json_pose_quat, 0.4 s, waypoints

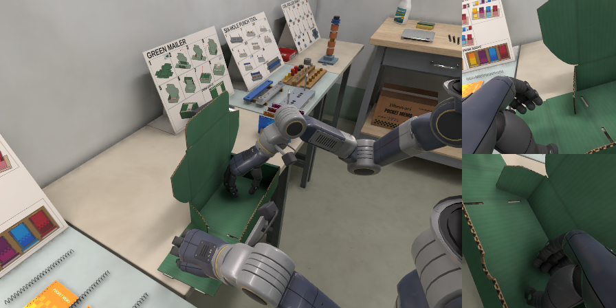R 505 -43 817, 1 0 -100, 77 64 0, 29, tips 15 24 124, 21 68 125, 4 68 125, -13 70 121, -28 72 109. L 465 197 856, 28 -40 -87, -96 -18 -22, 60, tips 15 -10 124, 21 -85 125, 4 -85 125, -12 -86 122, -27 -85 110. Base. Camera 211 515 1402, 42 -69 -59, -86 -52 0
{"right": {"position": [0.505, -0.043, 0.817], "rotation": [0.004, 0.425, 0.905, -0.001], "gripper": 0.029, "thumb": [0.015, 0.024, 0.124], "index": [0.021, 0.068, 0.125], "middle": [0.004, 0.068, 0.125], "ring": [-0.013, 0.070, 0.121], "little": [-0.028, 0.072, 0.109]}, "left": {"position": [0.465, 0.197, 0.856], "rotation": [0.061, 0.730, -0.636, 0.243], "gripper": 0.060, "thumb": [0.015, -0.010, 0.124], "index": [0.021, -0.085, 0.125], "middle": [0.004, -0.085, 0.125], "ring": [-0.012, -0.086, 0.122], "little": [-0.027, -0.085, 0.110]}, "base": [0.000, 0.000, 0.000]}

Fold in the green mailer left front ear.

{"right": {"position": [0.504, -0.044, 0.806], "rotation": [0.002, 0.423, 0.906, -0.003], "gripper": 0.026, "thumb": [0.015, 0.027, 0.124], "middle": [0.004, 0.069, 0.125]}, "left": {"position": [0.433, 0.188, 0.838], "rotation": [0.059, 0.731, -0.637, 0.237], "gripper": 0.061, "thumb": [0.015, -0.009, 0.124], "ring": [-0.012, -0.087, 0.122], "little": [-0.028, -0.088, 0.110]}}
